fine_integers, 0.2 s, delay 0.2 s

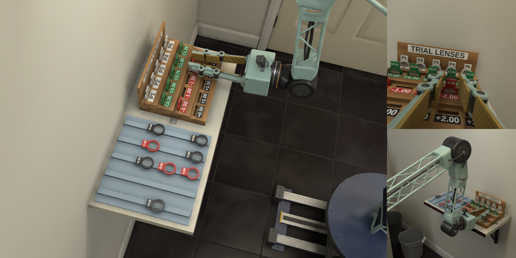R 914 -100 55, 100 -1 -10, -1 -100 0, 34. Base. Camera 784 750 1146, 7 -48 -87, -97 -24 6
91400,-10032,5501,23231,-107,21059,3406,0,0,0

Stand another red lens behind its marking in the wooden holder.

89938,-9826,6802,24098,-279,20043,3378,9,-4,-3
